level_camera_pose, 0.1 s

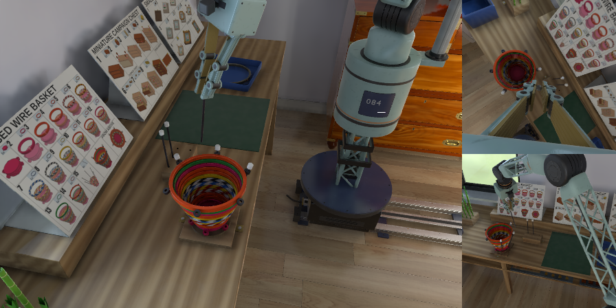R -62 458 769, -31 95 -5, -61 -16 78, 13. Base. Camera 859, 0 66 75, 100 0 0
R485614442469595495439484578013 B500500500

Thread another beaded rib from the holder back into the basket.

R492612431468595496436481574000
